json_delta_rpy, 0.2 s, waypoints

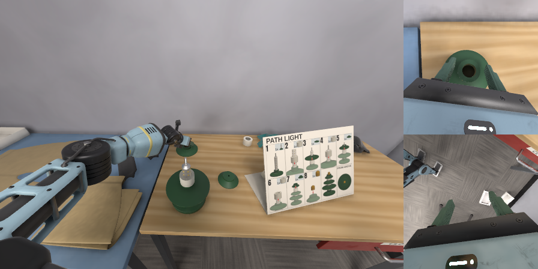R 303 -467 946, 0 -1 -100, 76 -65 1, 80. L 791 271 853, 70 -9 -71, -12 -99 1, 67. Base. Head 14 34. Camera 190 22 1352, 80 20 -57, 25 -97 0

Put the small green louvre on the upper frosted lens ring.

{"right": {"position": {"x": 0.2, "y": 0.3, "z": 0.0}}, "left": {"position": {"x": -0.1, "y": 0.0, "z": -3.4}, "rotation": {"roll": 0.1, "pitch": 0.1, "yaw": 0.1}}, "base": {"forward": 0.4, "left": 0.2, "turn_left": 0.0}}
